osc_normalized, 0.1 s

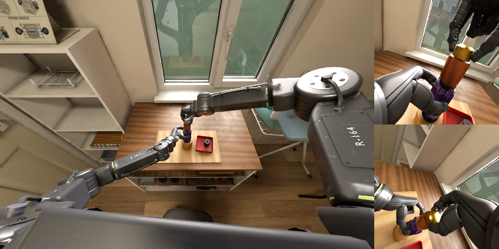R 535 40 266, -1 -1 -100, 74 67 -2, 22, tips 11 21 104, 21 56 106, 5 56 105, -8 33 49, -18 33 44. L 536 47 162, 40 -77 -50, -89 -47 0, 40, tips 13 -10 104, 20 -63 105, 6 -63 105, -9 -36 47, -18 -35 42. Base. Head 5 52. Camera 129 8 763, 61 5 -79, 8 -100 0

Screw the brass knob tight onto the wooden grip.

[0.003, -0.005, 0.002, -0.002, -0.005, -0.302, 0.83, 0.000, 0.000, 0.000, 0.000, 0.000, 0.000, 0.000, 0.000, 0.000, 0.000, 0.000, 0.000, 0.000, 0.000, 0.000, 0.000, 0.000, 0.000, 0.000, 0.000, 0.000, 0.37, 0.000, 0.000, 0.000, 0.000, 0.000, 0.000, 0.000, 0.000, 0.000, 0.000, 0.000, 0.000, 0.000, 0.000, 0.000, 0.000, 0.000, 0.000, 0.000, 0.000]
